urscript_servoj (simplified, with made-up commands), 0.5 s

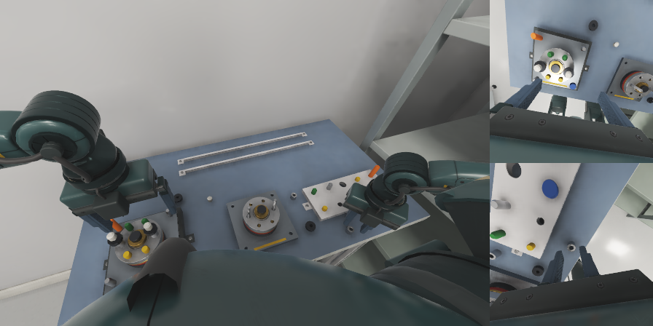R joints 79 102 -111 139 -114 68 -88, 221 -368 49, 0 0 -100, -77 -64 0, 31. L joints 93 39 -88 128 -86 91 -92, 329 109 190, 0 -1 -100, -1 -100 1, 107. Torso joints 462. Base. Camera 104 -25 528, 64 -21 -74, -32 -95 0
right: servoj([1.3753, 1.7775, -1.9421, 2.4254, -1.9854, 1.1819, -1.5392])
right: rq_move(183)
left: servoj([1.6185, 0.6857, -1.5426, 2.2335, -1.5088, 1.5885, -1.5981])
left: rq_move(7)
set_torso([0.462])
set_base([0.000, 0.000, 0.0000])

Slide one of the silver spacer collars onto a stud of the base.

right: servoj([1.3349, 1.7358, -1.9865, 2.3870, -2.0461, 1.1158, -1.5066])
